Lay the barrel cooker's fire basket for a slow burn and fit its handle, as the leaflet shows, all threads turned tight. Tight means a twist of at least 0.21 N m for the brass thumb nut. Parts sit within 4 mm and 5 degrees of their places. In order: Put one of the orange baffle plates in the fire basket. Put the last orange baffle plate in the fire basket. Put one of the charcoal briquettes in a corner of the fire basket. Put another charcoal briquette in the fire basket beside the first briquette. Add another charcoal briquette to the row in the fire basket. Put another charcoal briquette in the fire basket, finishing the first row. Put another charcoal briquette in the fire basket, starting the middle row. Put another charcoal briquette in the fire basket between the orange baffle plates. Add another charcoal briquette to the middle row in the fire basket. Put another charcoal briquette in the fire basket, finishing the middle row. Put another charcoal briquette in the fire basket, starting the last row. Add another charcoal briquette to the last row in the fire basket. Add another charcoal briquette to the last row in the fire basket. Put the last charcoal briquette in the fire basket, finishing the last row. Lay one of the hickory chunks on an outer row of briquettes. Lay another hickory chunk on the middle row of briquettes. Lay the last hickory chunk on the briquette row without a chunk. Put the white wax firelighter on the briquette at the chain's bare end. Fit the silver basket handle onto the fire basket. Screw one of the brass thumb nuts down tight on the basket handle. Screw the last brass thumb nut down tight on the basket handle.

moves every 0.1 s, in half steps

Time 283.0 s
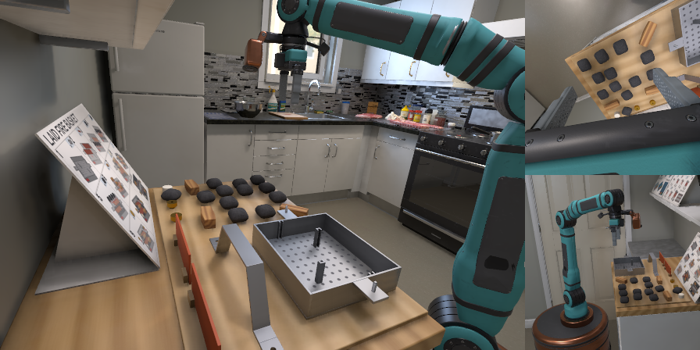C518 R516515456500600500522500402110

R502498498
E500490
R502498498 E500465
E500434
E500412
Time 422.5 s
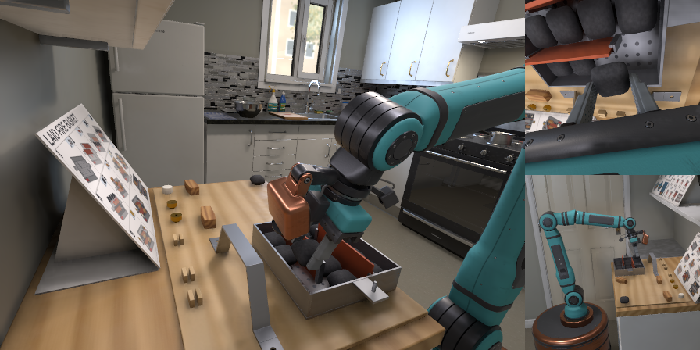C518 R521573356473595518541528413047

R492576523
R494554517
R497532512
R499516506502500501500
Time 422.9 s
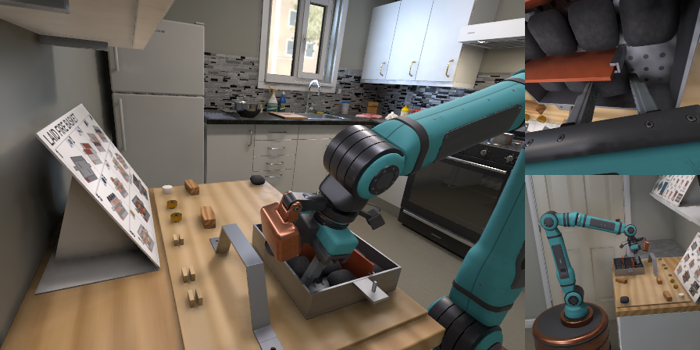C518 R519583359473595518541528413047

hold
hold
hold
hold
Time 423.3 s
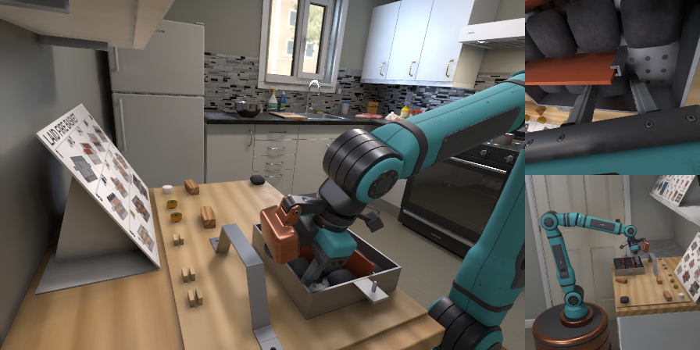C518 R519583359472594519541529413047

R502500501500500500510
R502500501500500500503
hold
hold
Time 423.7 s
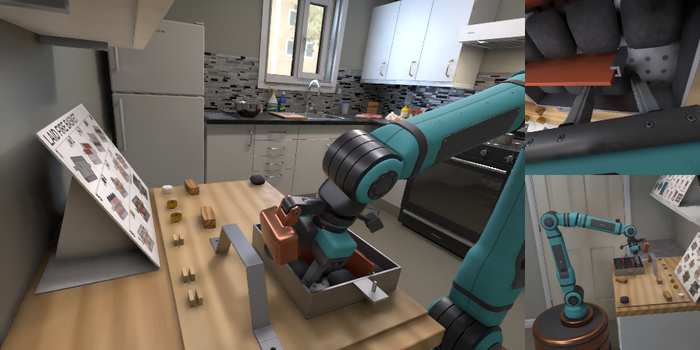C518 R519584359473594519541529413050

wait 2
R510470493
R518440491
R526404497498496499500
R525390516499488497507
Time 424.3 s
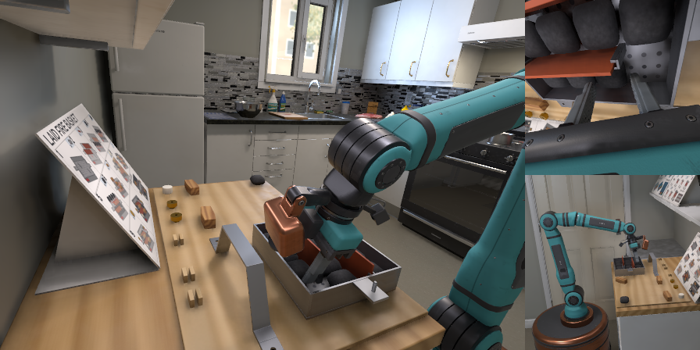C518 R521577358472594518541529413050

R510410562501474494500
R491444609503462490500
R477476646502452488500
R471492665503446488500
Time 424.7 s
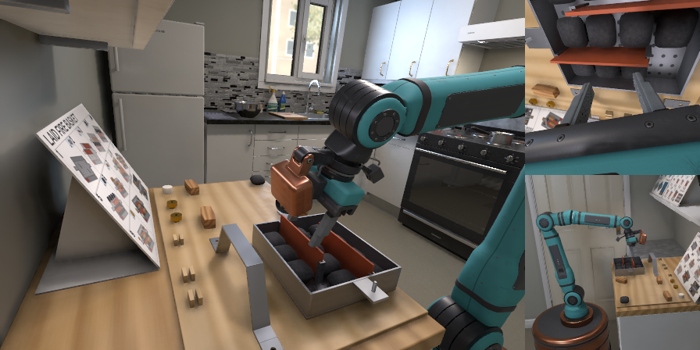C518 R522567367473595515553527419057

R467496672502444487500
R468498675503442487500
R467500679503442486500
R467500682504442486500
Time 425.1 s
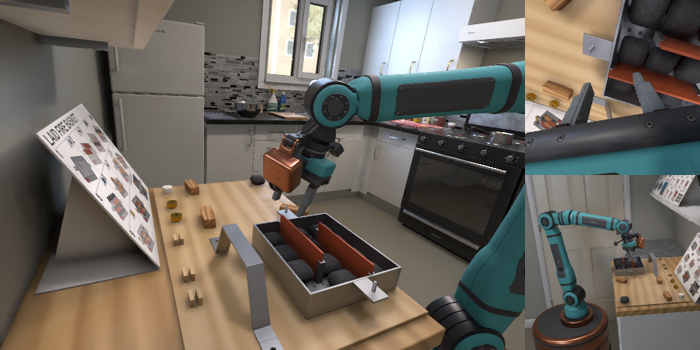C518 R516566396478597507578522441057

R466500684505442486500
R465500686505440485500
R466500686506440486500
R466500687504440485500
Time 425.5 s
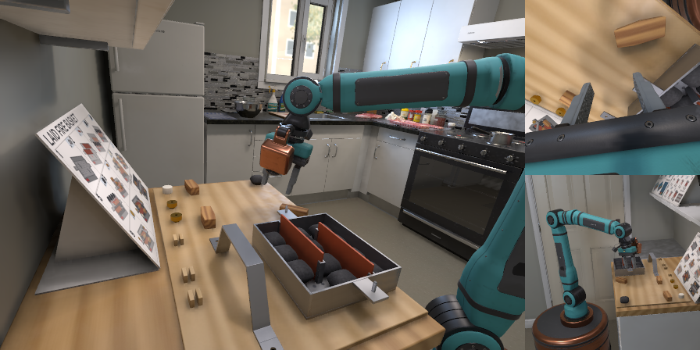C518 R511566419482598503592517464057

R467500689506440485500
R465500688504440484500
R465500689504440485500
R465500688505440486500
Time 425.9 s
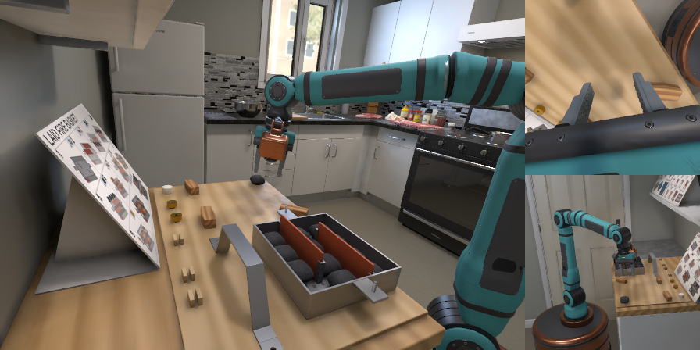C518 R505566450490600500600510499057

R468512684504442484500
R470526678505442484500
R475552646504454486500
R483574603504468491500
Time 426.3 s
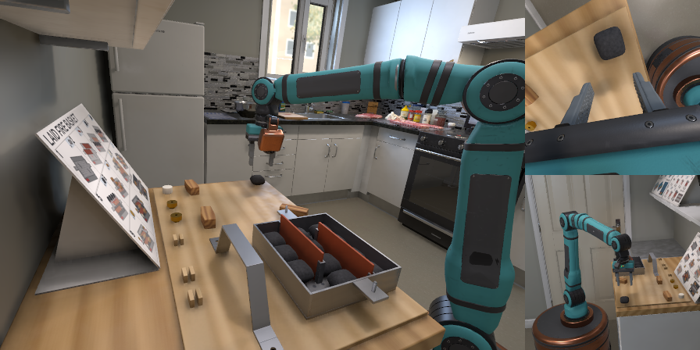C518 R500569477498600499596502528057

R491570558504482495500
hold
hold
hold
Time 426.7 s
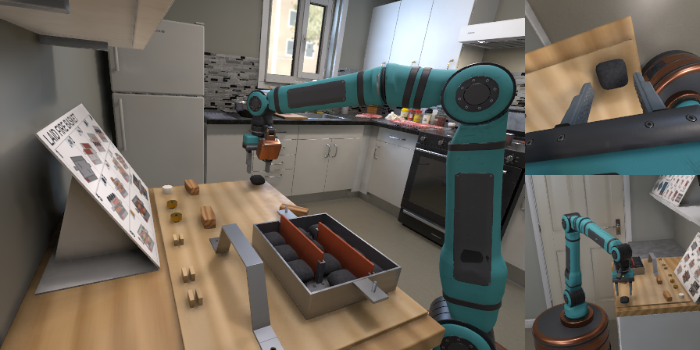C518 R499578484500600500593500536057

R502502501500500500500
R503500499
hold
R503514499
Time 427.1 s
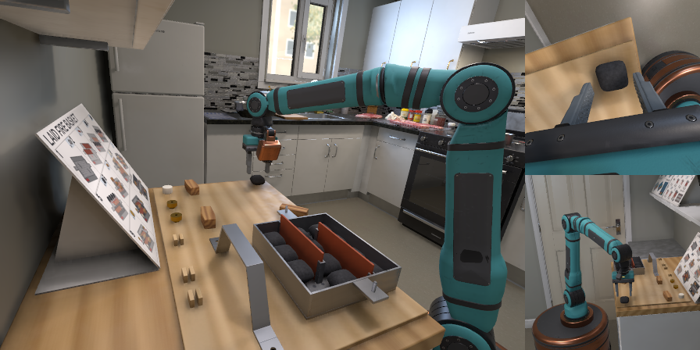C518 R499579485500600500593500536057

R501536496
R501544496
R501536498
R503518499
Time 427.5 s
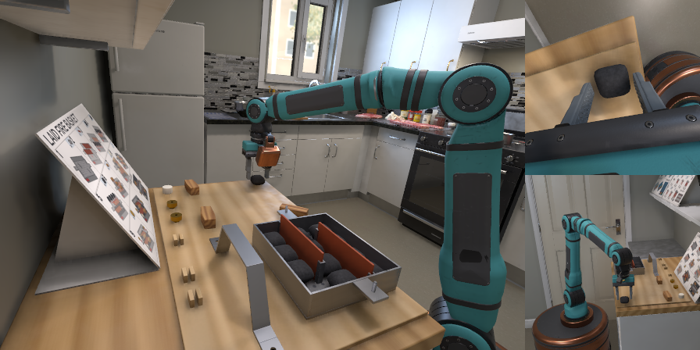C518 R499583484500600500593500536057

hold
hold
R501498498499500502495
R501498498
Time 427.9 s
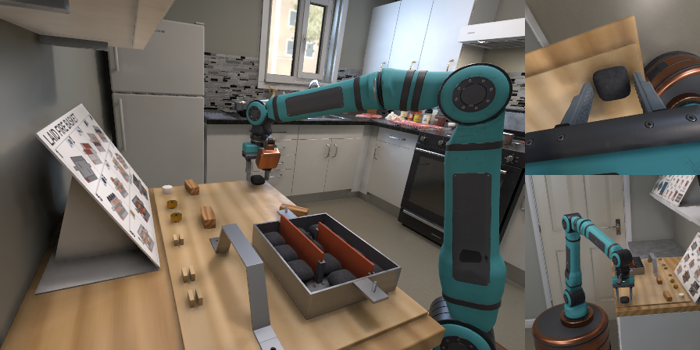C518 R499585484500600500593500536056

hold
R503498499500500500495
hold
R503496499500500500495
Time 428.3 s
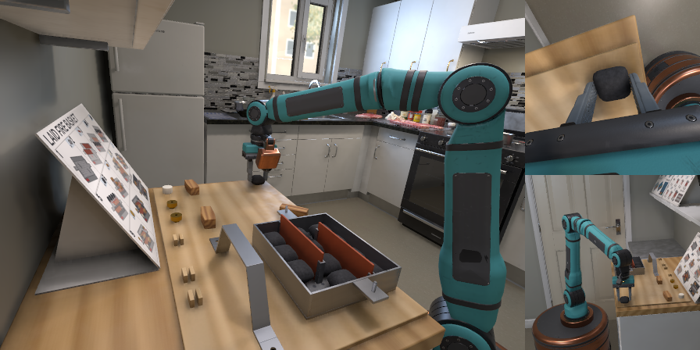C518 R499585484500600500593500536048

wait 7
R503496497
hold
hold
hold
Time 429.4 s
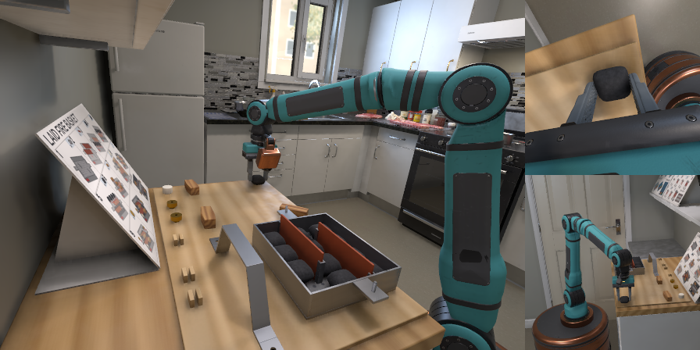C518 R499585484500600499593500536047

R503468499
R501434496
R505390487
R511364466499498502500
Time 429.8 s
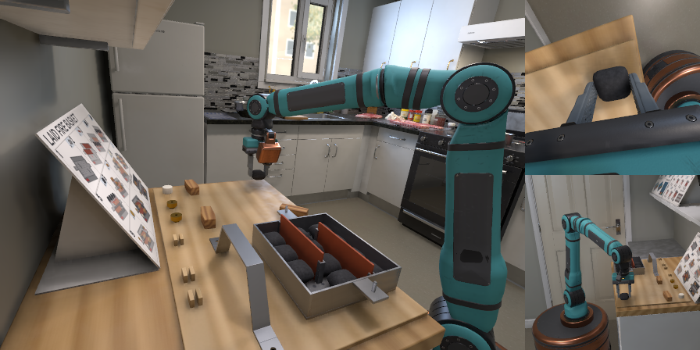C518 R499578484500600499593500536047

R520378424499498504500
R533412380498498506500
R541452344497498507500
R546478327496498509500
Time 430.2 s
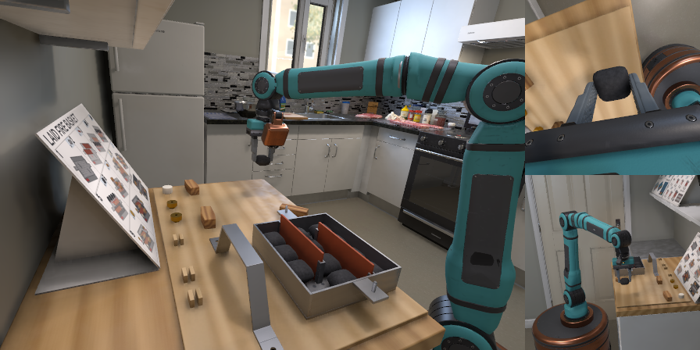C518 R501564473498600499593502537047

R547492319496496511500
R549498317494496510500
R550500315494496510500
R549500315494498510500
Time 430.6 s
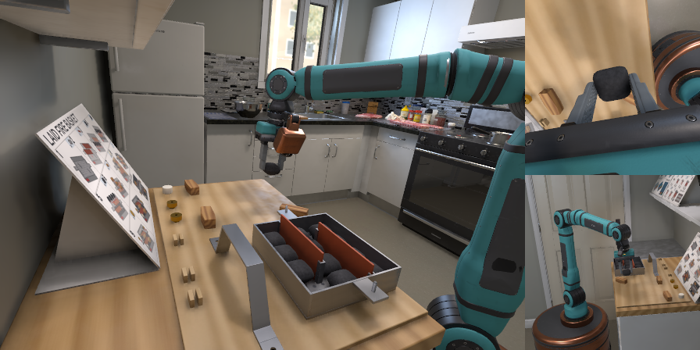C518 R509562443492600498592508538047

R550500315494498510500
R549500315494498510500
R549500315494496510500
R549502315494496510500
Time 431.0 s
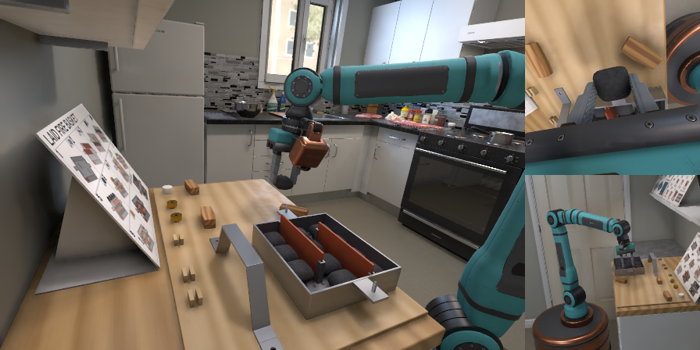C518 R515562419488599496591513538047

R550502315493496510500
R550502317493496512500
R549500316493496512500
R550500317493496512500
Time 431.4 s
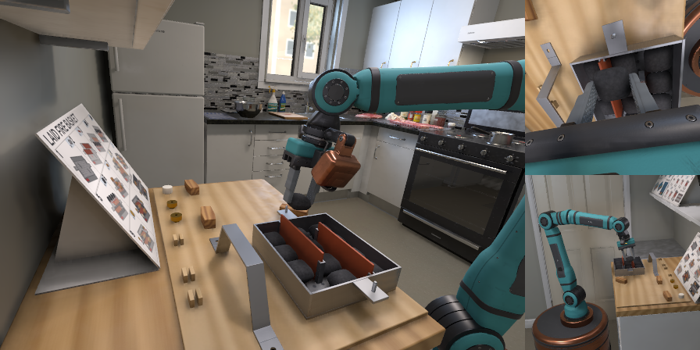C518 R523563389482598493590520540047

R549500316491496509500
R548500320491496509500
R543504342492496507500
R535506371495498506500
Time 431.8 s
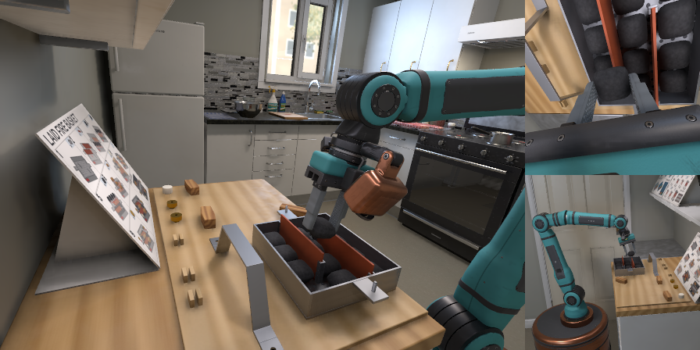C518 R530563362477597490588525541047

R524506414496498505500
R514504451
hold
hold
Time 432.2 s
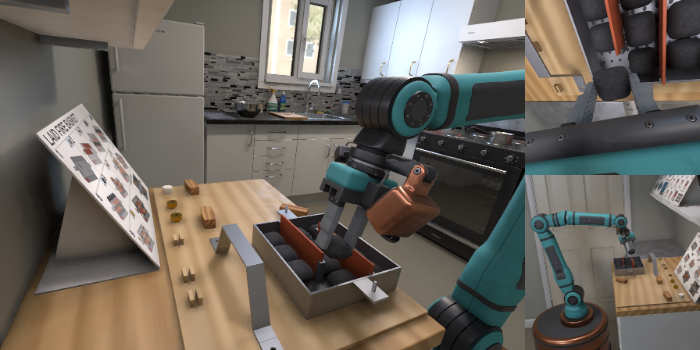C518 R532564351475596489587527541047

hold
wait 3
R501500503
hold
hold
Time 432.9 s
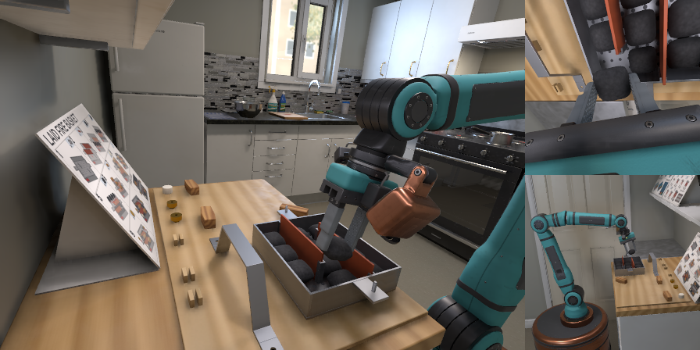C518 R532565351475596488587527541047

hold
hold
R496518498500500500508
R491540496
R482568491
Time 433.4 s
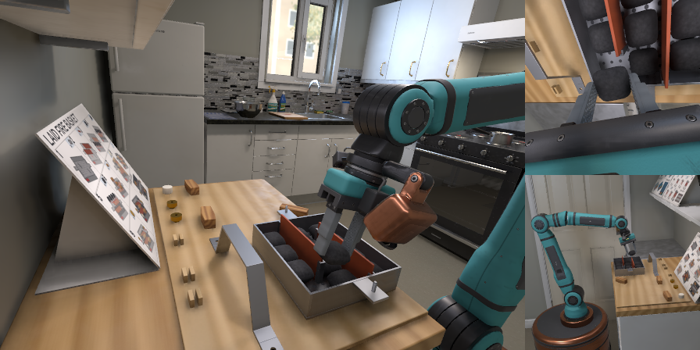C518 R532568351475596488587527541047

R478582490
R478584490
R482576492
R487556494
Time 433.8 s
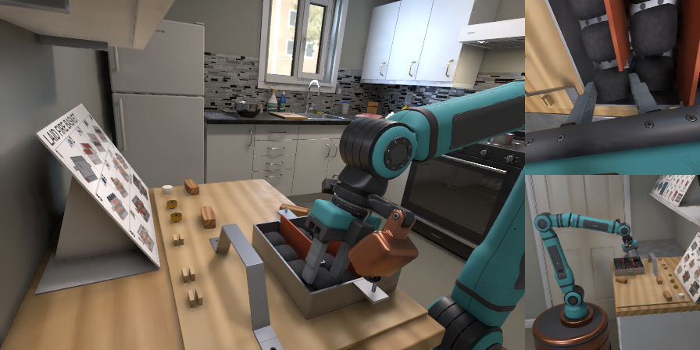C518 R528580349475596489587527541047

R493532497
R498516499
hold
hold
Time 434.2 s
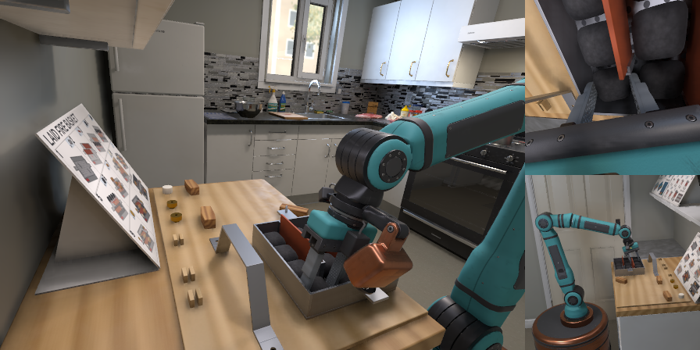C518 R527583349475596488587527541047

hold
R502498501499500502510
R500498500499500502503
R500498500
R498500499500500500500
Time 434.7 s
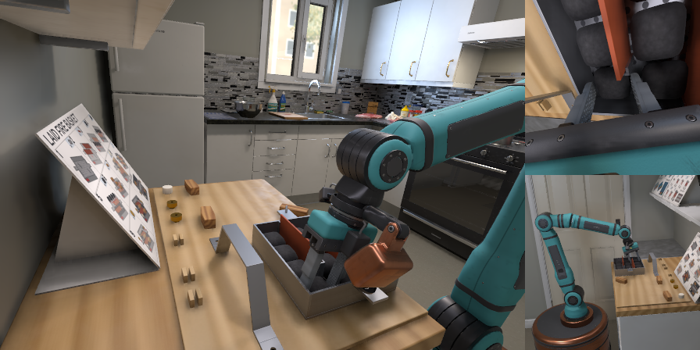C518 R527584349475596488587528541050

hold
hold
R511466505
R518434508
R525404512
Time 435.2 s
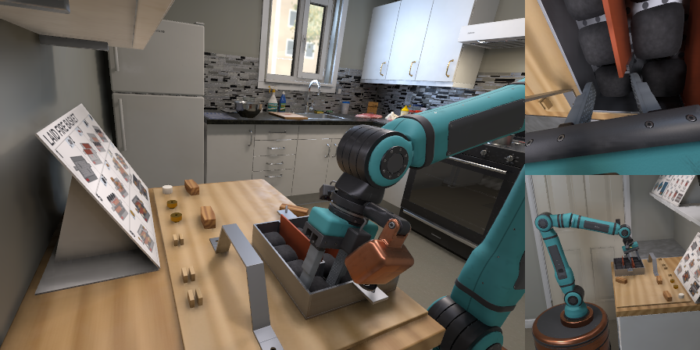C518 R528581349475596488587528541050

R529398514
R522422510
hold
hold
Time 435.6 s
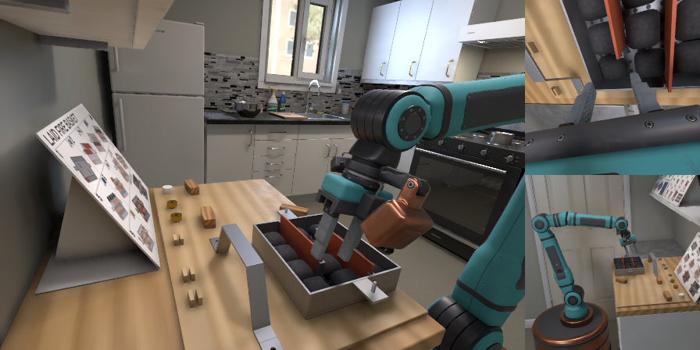C518 R531568351475596488587528541050

hold
hold
hold
hold
R523498508507500486500
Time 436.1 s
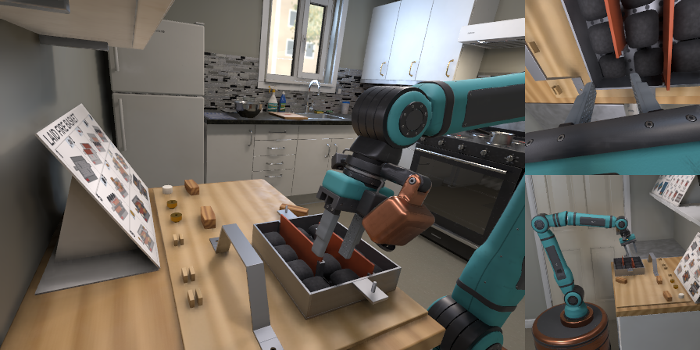C518 R531567351475596488587528541050

R544498519513500473497
R562500527519500460500
R568498530520500457497
R553498523517500464500
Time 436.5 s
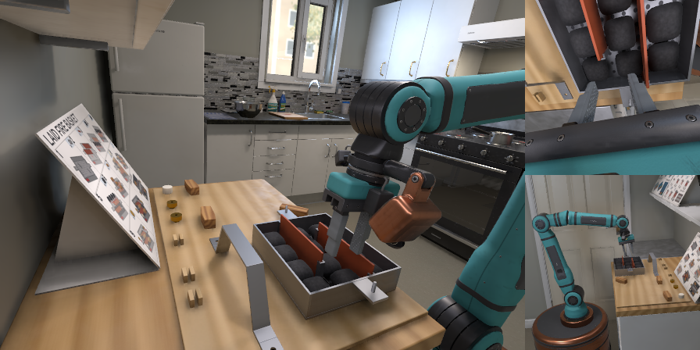C518 R538567354490599495590511542044

R535498514511500476497
hold
R507498503503500495497
R504498502
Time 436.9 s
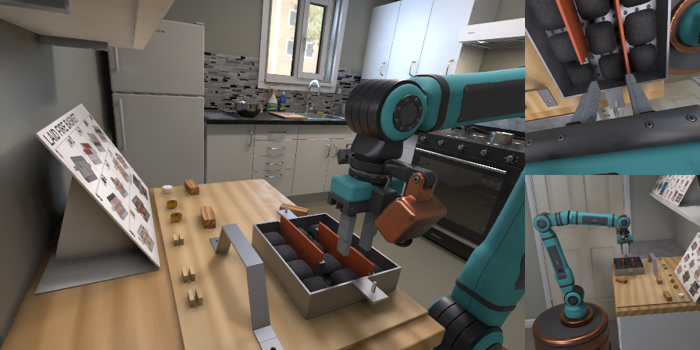C518 R542567356500600500590500543038

R502498501500500500497
hold
R502498501500500500497
hold
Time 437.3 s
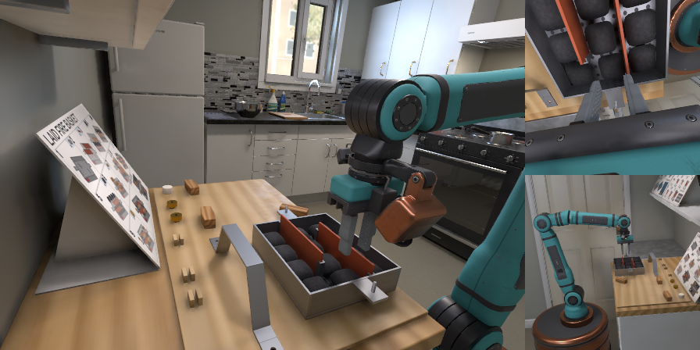C518 R542567356500600500590500543032

R502498501500500500497
hold
R502498501500500500497
hold
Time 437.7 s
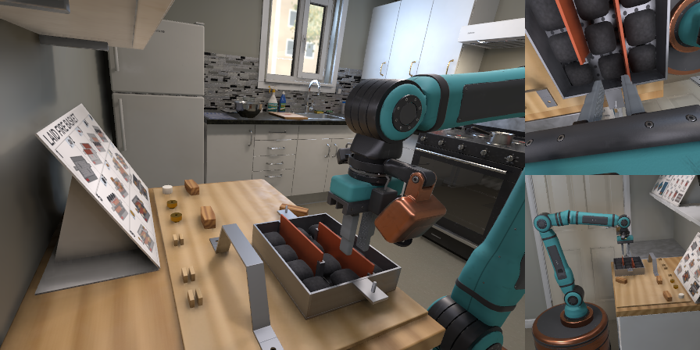C518 R542567356500600500590500543026

R502498501500500500497
hold
R502498501500500500497
hold
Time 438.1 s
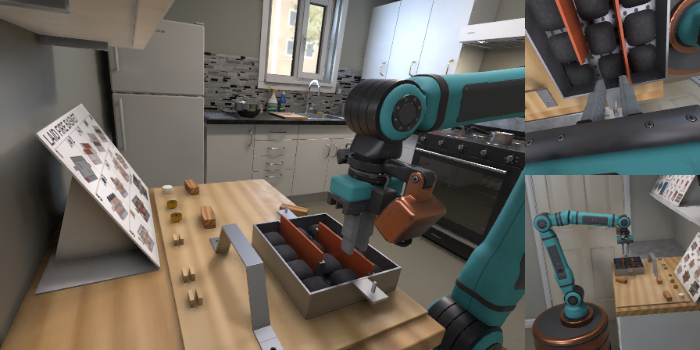C518 R542567356500600500590500543020

R502498501500500500497
hold
R503508499499502502497
R502530501
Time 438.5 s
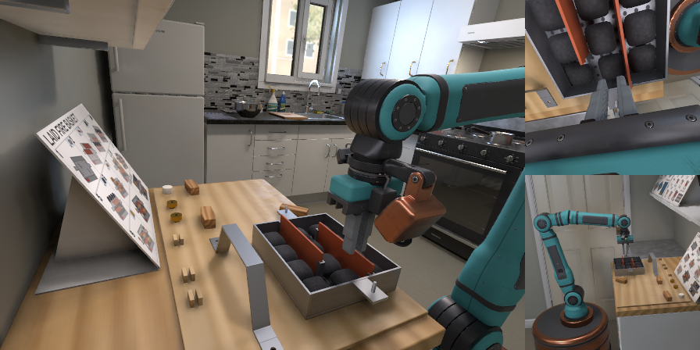C518 R542568356500600500590500543014

R500552500500502500497
R500568500
R500566500500500500497
R502550501
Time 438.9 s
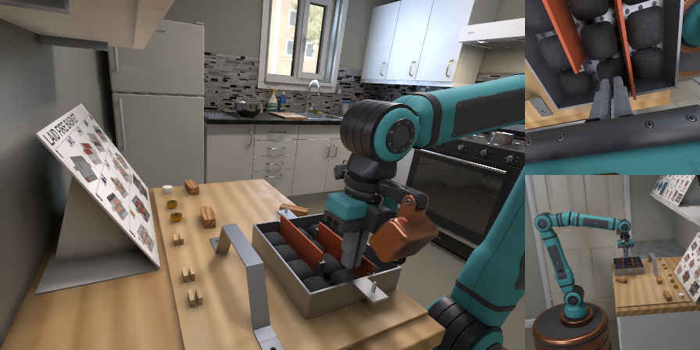C518 R542575356500600500591500542006

R500532500499500502497
R491514496
R487506494
hold
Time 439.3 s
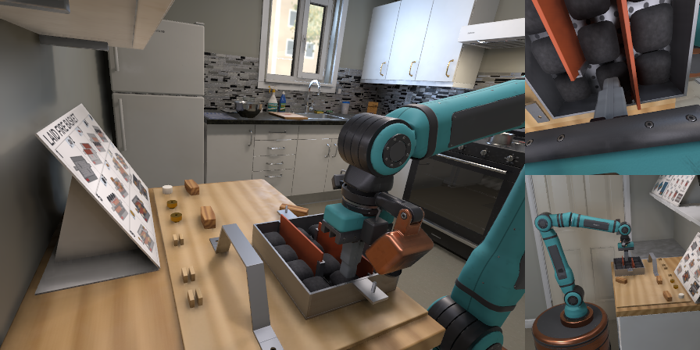C518 R541580356500600500591500542000

R493490497
R498466499
R500442500
R502422501
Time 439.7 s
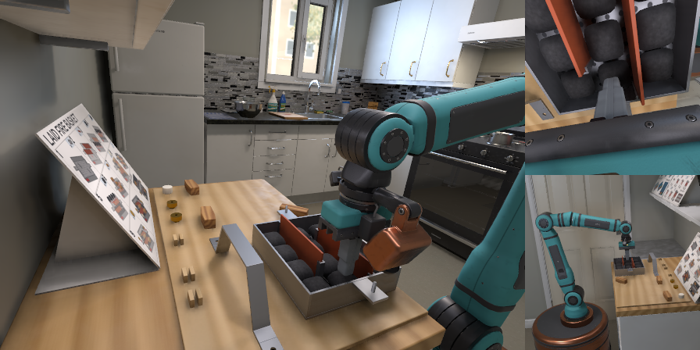C518 R540577355500600500591500542000

R502426501
R502446501
hold
hold
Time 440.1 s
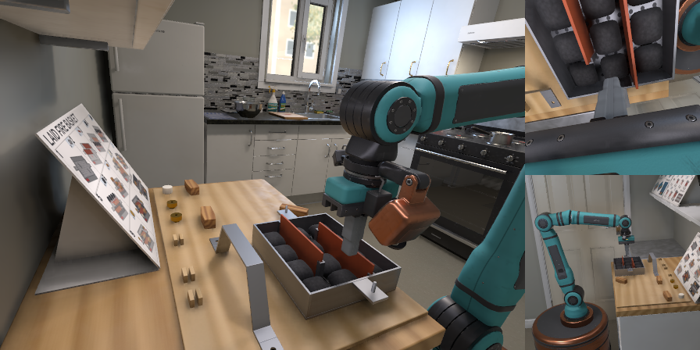C518 R540568355500600500591501542000

hold
hold
hold
R479500517
R454500538500500500540
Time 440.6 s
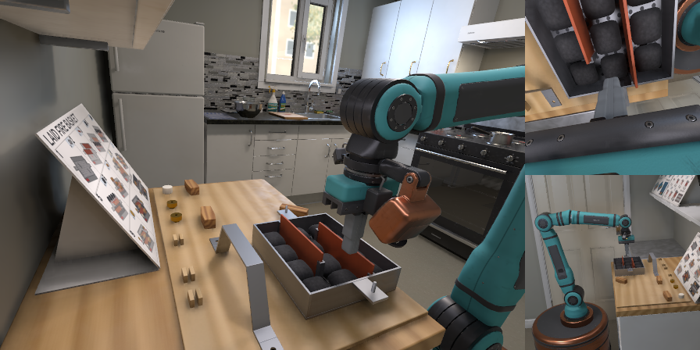C518 R540567355500600500591501542000

R418500564500500500540
R393500585500500500540
R375500599500502500520
R368500606
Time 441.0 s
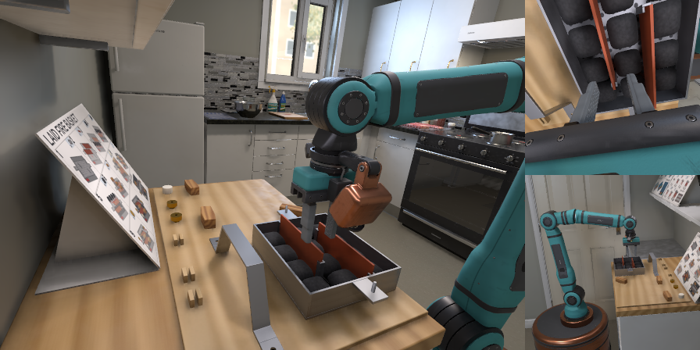C518 R529568364500600499591500542041

R364500609
R365500610
R365500610
R365500610
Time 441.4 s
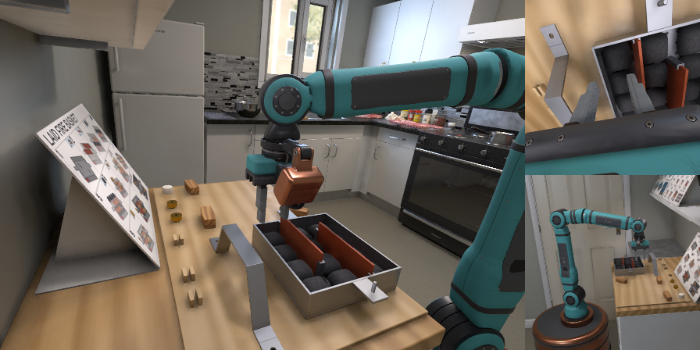C518 R506568382500600499591500541041

R362502611
R363508610
R367524607
R374542601
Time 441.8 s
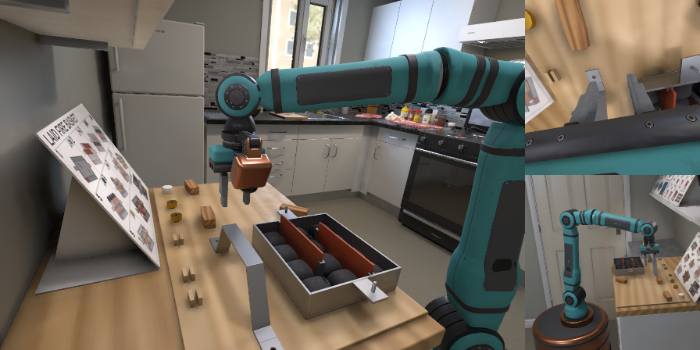C518 R485569398500600499591500541041

R394556586
R418560566
R449544541
R475526522
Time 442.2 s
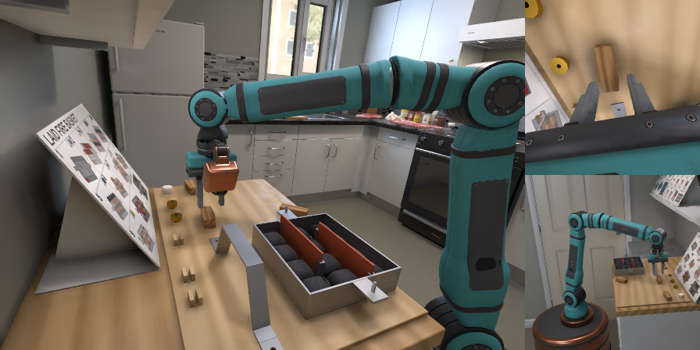C518 R471578409501600499591500541041

hold
R499500502502502501500
hold
R501498498
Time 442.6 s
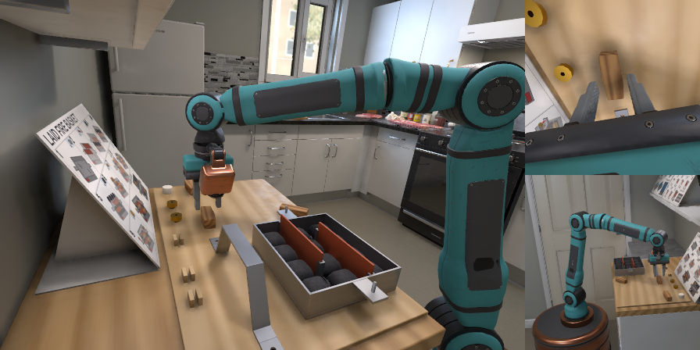C518 R469579411500600499591500541041

hold
R501494498
R503470499
R507446494
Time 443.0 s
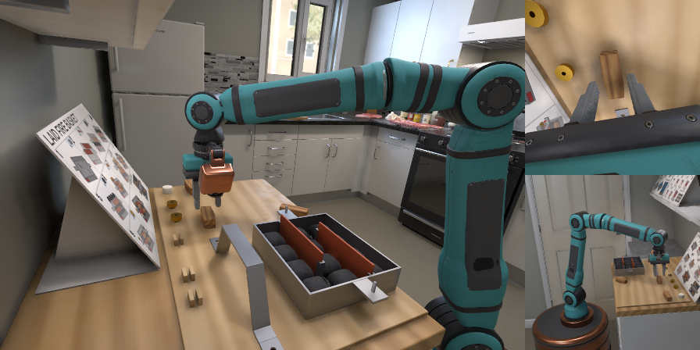C518 R469578410500600500592500540041

R531430470
R560432439500498500497
R588448408
R609468386500498500497
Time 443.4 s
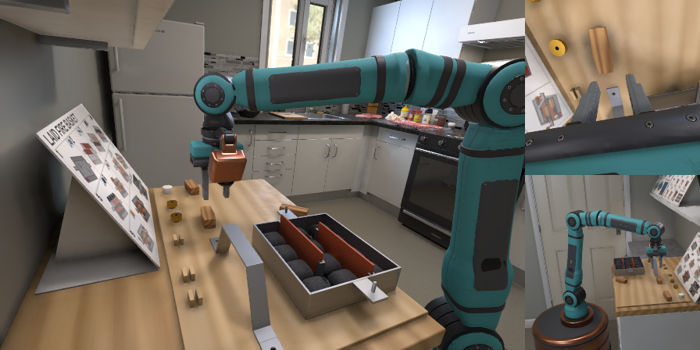C518 R477568402500600500591500541035

R618486377
R623494373500500500497
R625498372
R625498372500498500497
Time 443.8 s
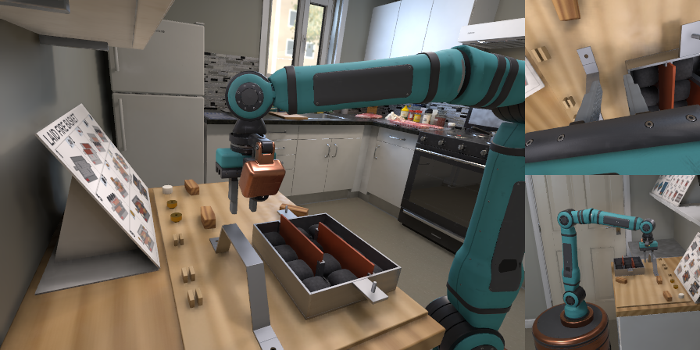C518 R495567383500600501591500541029

R625498372
R625498372498498499497
R625498370
R624498374498498499497
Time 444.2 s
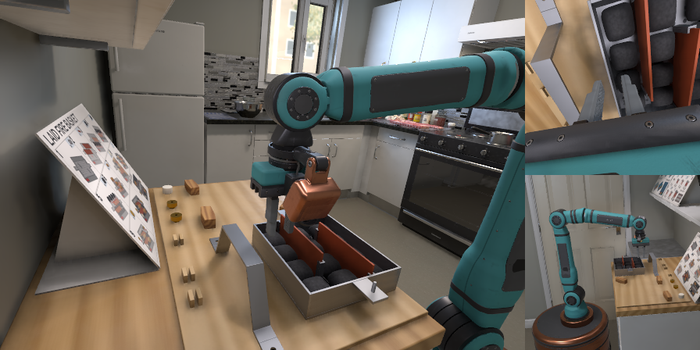C518 R511567366500600501591500542026

R611500388
R594500407498498499497
R563500436
R536498466498500499497
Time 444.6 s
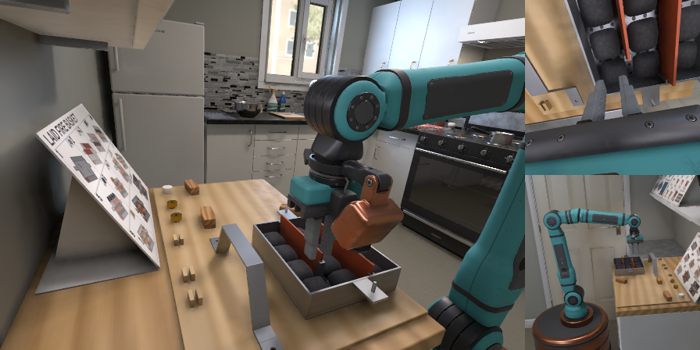C518 R527567350499600501590500543017

R516498485
R506498496498500499497
hold
R502498501498500499497
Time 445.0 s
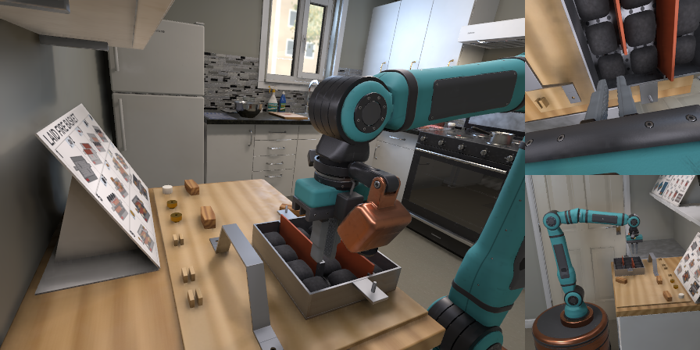C518 R528568349500600500590500543011

hold
R502498501500500500497
hold
R503500499500500500497
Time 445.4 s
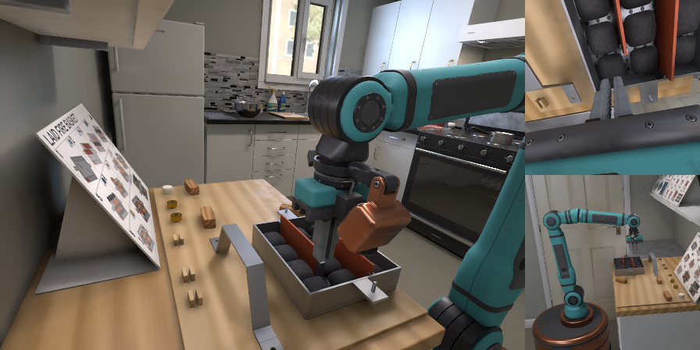C518 R528568349500600500590500543000

R501516498
R500538500
R500558500
R499568502
